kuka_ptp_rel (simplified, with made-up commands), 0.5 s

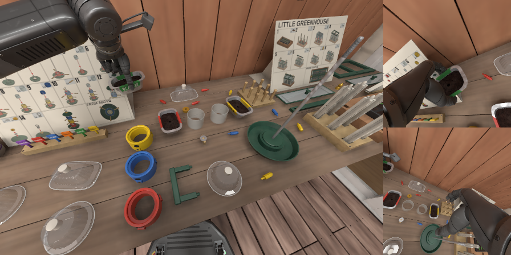R joints 150 35 -83 86 99 -105 53, 460 -157 384, 0 0 -100, 100 0 0, 87, tips 15 -4 124, 23 98 126, 6 98 125, -10 40 66, -22 39 60. L joints 122 36 -91 93 71 -97 81, 597 197 149, -2 0 -100, -87 -49 2, 64, tips 15 -7 124, 23 -88 125, 7 -84 126, -10 -43 56, -22 -42 51. Torso joints 162. Base. Camera 176 -5 394, 63 -3 -77, -4 -100 1

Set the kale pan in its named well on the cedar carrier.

R: GRIP(87.1)
L: GRIP(48.6)
SET_base({forward -3.5, left 12.5, turn_left 0.82})
